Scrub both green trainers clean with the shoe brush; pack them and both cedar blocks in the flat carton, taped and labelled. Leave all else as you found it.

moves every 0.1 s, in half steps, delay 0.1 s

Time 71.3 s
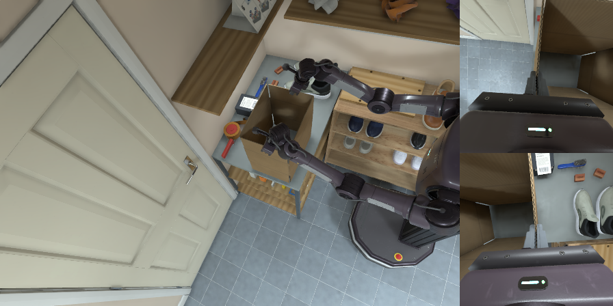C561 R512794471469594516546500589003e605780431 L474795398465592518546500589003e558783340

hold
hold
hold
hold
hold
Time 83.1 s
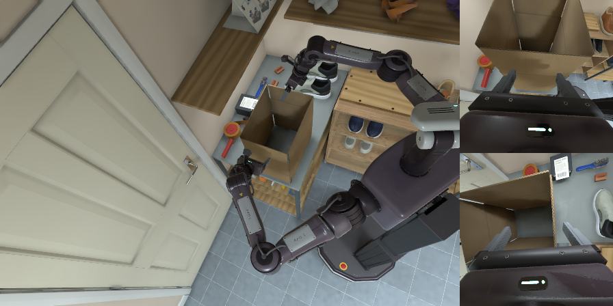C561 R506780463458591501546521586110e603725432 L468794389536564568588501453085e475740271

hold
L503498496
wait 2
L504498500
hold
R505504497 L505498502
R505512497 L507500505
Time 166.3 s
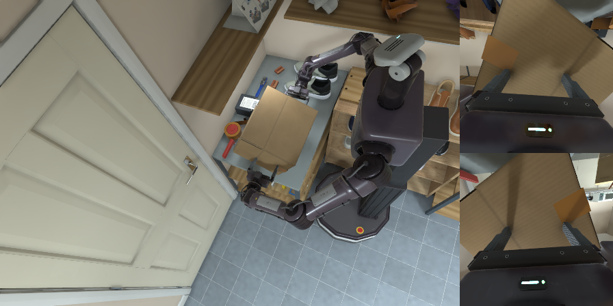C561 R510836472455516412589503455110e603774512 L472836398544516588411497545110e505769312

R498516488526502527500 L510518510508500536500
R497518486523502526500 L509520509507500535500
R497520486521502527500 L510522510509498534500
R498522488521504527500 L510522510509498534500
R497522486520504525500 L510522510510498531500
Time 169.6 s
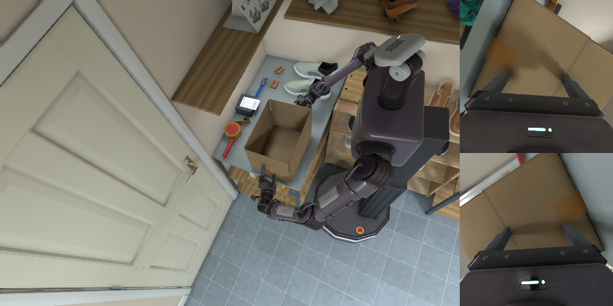C561 R511863473429515431538591481110e608786504 L472863398515514598462409519110e516788314

R515478549500502504500 L500496491
R496456561505508509500 L493496483
R473430564507514512500 L490496481
R460416565509516516500 L489494479501500502500
R453408564509518518500 L488492477
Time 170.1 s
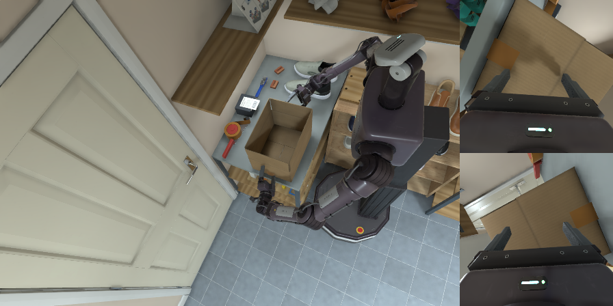C561 R508851488423511437529594481110e612781507 L470862395515514598462409519110e516787314

R449406566508518519500 L482488480502498504500
R449406566508518519500 L476484486504496507500
R451406565508520519500 L471478488503496510500
R454406566508520519500e494484510 L468474492503494510500
R454406566508518519500e487488509 L465472494506494511500
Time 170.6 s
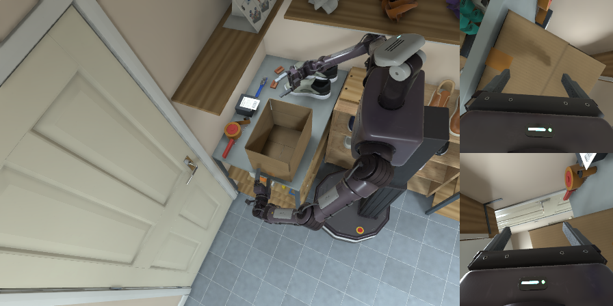C561 R494825507412502452510599486110e615776510 L463858391512513598468407516110e516786313

R451406565509518518500 L466472496506494511500
R451406565509520518500 L465472498504494512500
R454404566508520519500 L465472498505494513500
R455404565508520519500 L465472498507494512500
R455404565509520518500 L470474500506494511500
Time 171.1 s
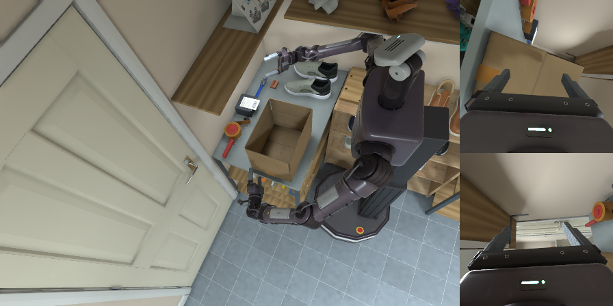C561 R480799526406489468490599494110e611773512 L453851391505509599477403510110e514785314

R454406566509518518500 L475476500503494510500
R454406563508518519500 L478478498502494508500
R457408559508518519500 L480482497504496507500
R461412558509518518500 L483484498504498507500
R467426548508516514500 L488486499503498505500
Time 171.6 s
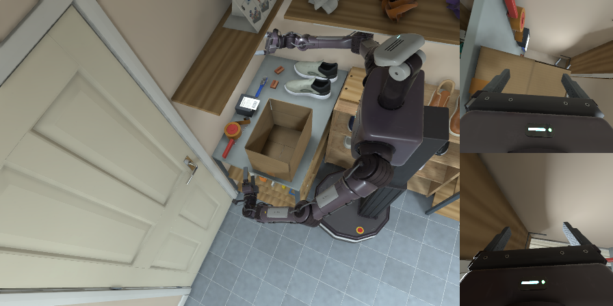C561 R466773545405474483473596506110e600773513 L446846391500506600485401506110e513785316

R474442537506512511500 L493488499502498504500
R484458525504508507500 L496492497502498504500
R493474513502506504500 L496492497
R499488503
hold
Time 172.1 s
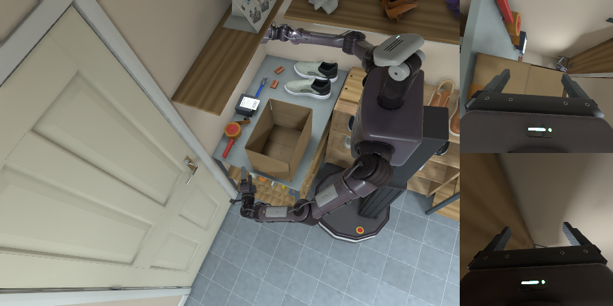C561 R460762553406468490467594512110e591772513 L443844391498505600488401504110e513785317

hold
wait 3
R504498495
R506498494 L504496495
hold
hold
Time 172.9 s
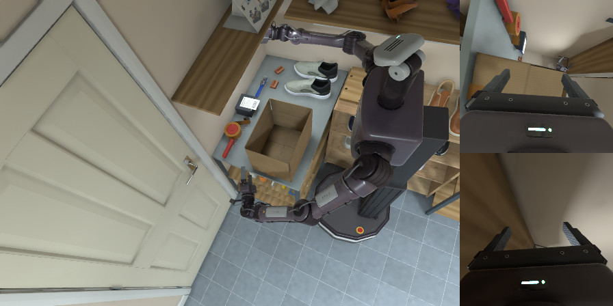C561 R461762553406468491467594512110e592772513 L443843391498505600488401504110e513785317

hold
B500501500
B502507500
B505519501
B508533502
B511545503
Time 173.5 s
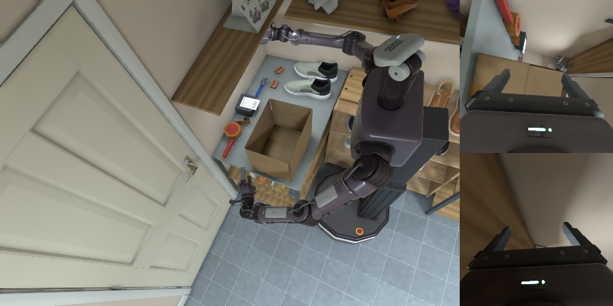C561 R459762551406468491467594511110e589772510 L442843389498505600488401505110e511785314

R494492480 B513552504
B514556505
B514555504
B513550503
B510542503
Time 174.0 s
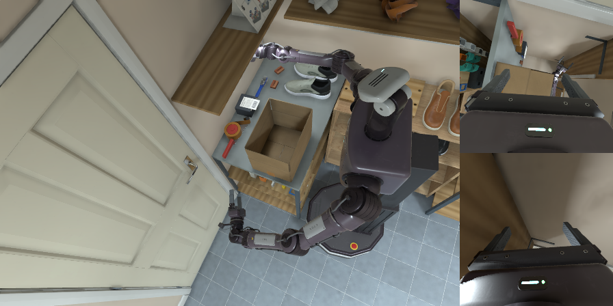C561 R440761521406468489467594512110e573772484 L426844359496504600488401504110e497785287

B508532502
B505520501
B502508501
hold
hold
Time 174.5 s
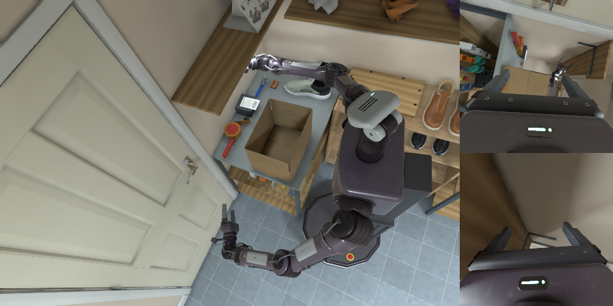C561 R431761506406468488467594512110e564772470 L418844344496504600488401504110e490785272

hold
hold
hold
hold
L504498498
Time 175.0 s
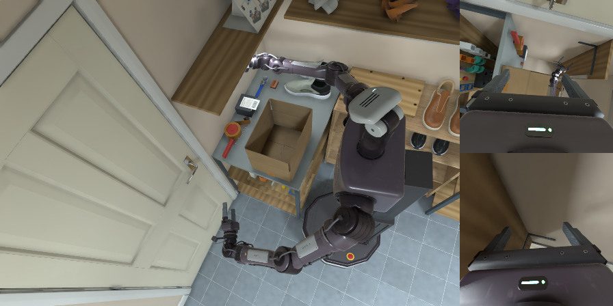C561 R432762508406468488467594511110e564772470 L418843345496505600488401504110e490785273

hold
hold
R504498498
R502502495 L503504496
R502512495e490516499 L503512496e499518510
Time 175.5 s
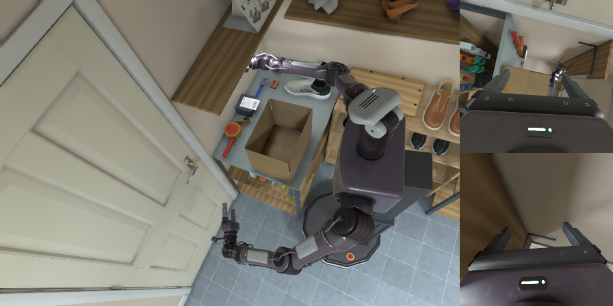C561 R432762507406468488467594511110e564772470 L418844345496505600488401504110e490785272

R503522496e493528499 L504522498e497528504
R503530496e493536499 L501530497e497536504
R503536496e492540498 L502536499e497542511
R503546496e489544497 L504544498e499548519
R504548498e489546497 L504548498e498550526
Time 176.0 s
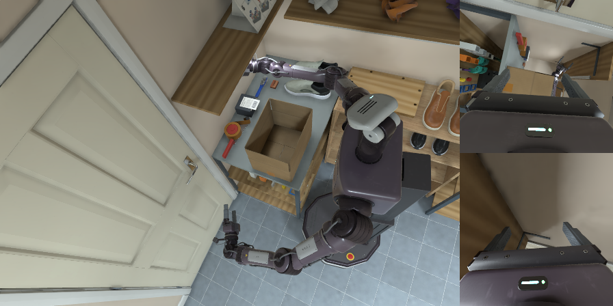C561 R432770507406468488467594511110e564780470 L418852345496505600488401504110e490793273

R503542496e491544496 L504544498e498546517
R503536496e492540498 L504538498e499542510
R504536495e493540499 L503536496e499542510
R504538495e492540498 L503538496e499542510
R503540496e490542499 L504538498e498542513
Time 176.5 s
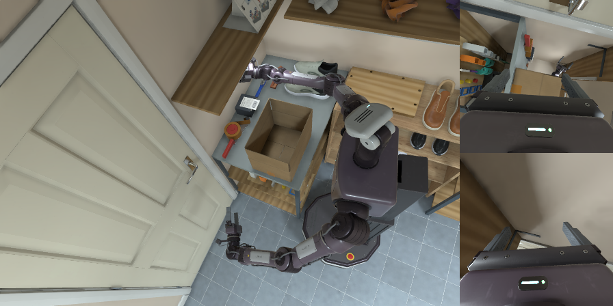C561 R432782507406468488467594511110e564792470 L418864345496504600488401504110e490805275

R503536496e490540499 L502536499e499542510
R503536496e492540498 L504538500e498542508
R503536496e492540498 L504534498e498540508
R503534496e492538498 L504534498e498540508
R503536496e492538498 L503536496e499542510
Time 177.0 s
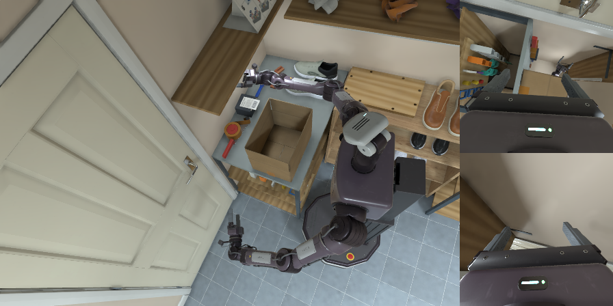C561 R432794507406468488467594511110e564803470 L418876345496504600488401504110e490816275

R503538496e492540498 L503538496e498542513
R503536496e492540498 L504536498e499540510
R503536496e492538498 L503534501e499540510
R503536496e493538499 L504536498e499540510
R504534498e493538499 L504536498e498540508
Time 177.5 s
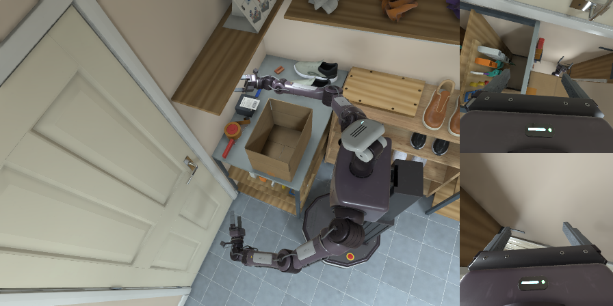C561 R432805507406468488467594511110e563814470 L418887345496505600488401504110e490827275

R504532498e493538499 L504532498e497538504
R503534496e492540498 L502534499e498540508
R503536496e492540498 L501536497e499542510
R503538496e493540499 L504536498e498542508
R503532496e493538499 L504534498e498538501
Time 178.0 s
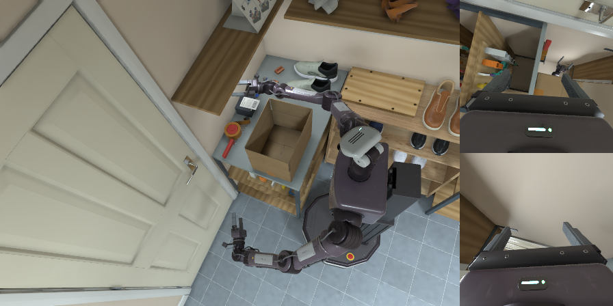C561 R432816507406468488467594511110e563825470 L418897345496504600488401504110e490838275

R503524496e494536501 L504526498e498534492
R503516496e494526501 L502514499e497524495
L503506496e497512504
hold
R504500498 L504500498
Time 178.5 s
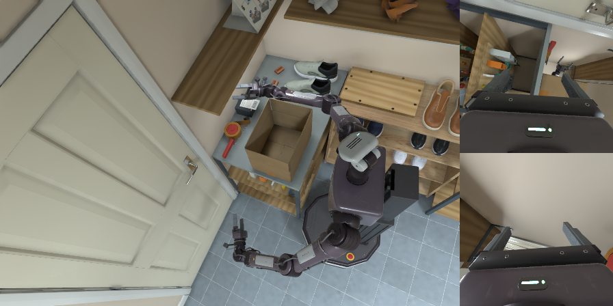C561 R432822507406468488467594511110e564833470 L418904345496504600488401504110e490845272

hold
hold
R507500501503500496460
R514500506508500493460
R525504516514500488460
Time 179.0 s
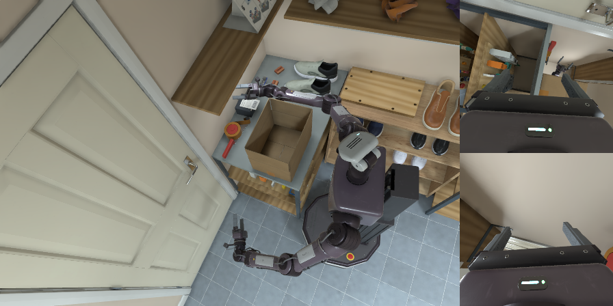C561 R432822507406469488468594512110e564832471 L418904345496505600488401504110e490845273

R537508526519500481500
R549512533524500473460
R562514539532500467460
R577518547539500459461
R594522552543500454500
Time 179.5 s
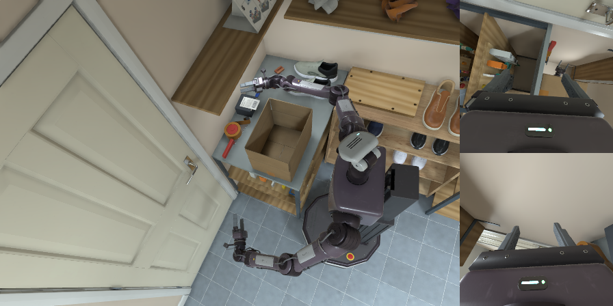C561 R443826516402493484488594532064e574819476 L418904345496505600488401504110e490845273

R608520549546500450500
R619518543546502446500
R626514532544504447500
R628512522540504447500
R628514515535504447500
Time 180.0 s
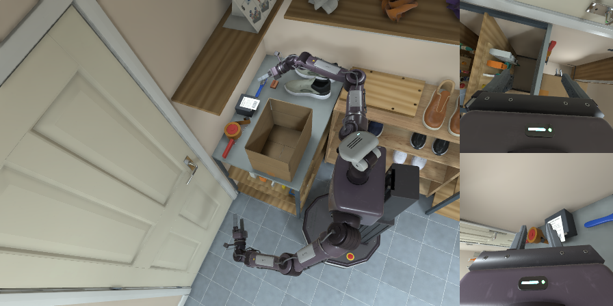C561 R473831530410544494529568567040e591797477 L418904345496505600488401504110e490845273

R628516510530502450500
R629522508522500452500
R628526506517498452500
R626532507511494453500
R625536508507492453500
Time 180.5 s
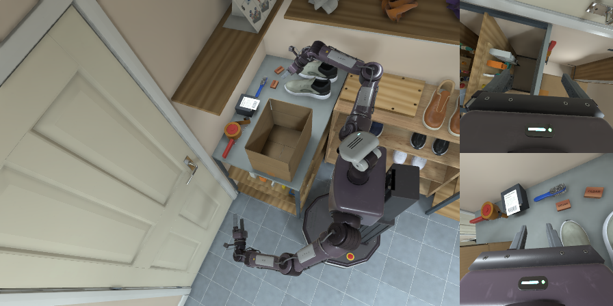C561 R510837534441580512554528580040e604782471 L419904345496504600488401504110e490845273

R625540508502492453500
R622542507500490454500
R620542508499486455500e471476502
R616538508497486456500
R597530507496488463500
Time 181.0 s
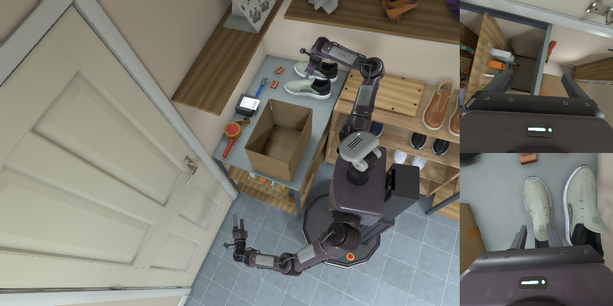C561 R544848538479597511552502586040e601771468 L418904345496505600488401504110e490845273

R575522505496488472500
R552514499499492480500
R531508499500496487500
R515502499
hold
